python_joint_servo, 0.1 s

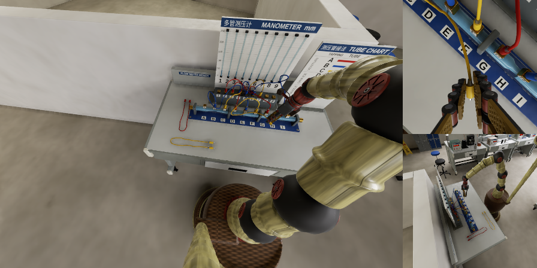R joints 23 13 7 110 16 48 104, 536 -158 123, 13 16 -98, 68 -74 -3, 12. Torso joints 84. Base. Camera 42 196 759, 49 5 -87, 10 -100 0
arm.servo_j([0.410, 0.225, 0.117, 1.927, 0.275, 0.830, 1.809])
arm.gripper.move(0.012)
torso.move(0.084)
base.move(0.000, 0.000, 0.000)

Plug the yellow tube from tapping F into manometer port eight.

arm.servo_j([0.539, 0.226, 0.107, 1.865, 0.663, 0.950, 1.443])
arm.gripper.move(0.000)
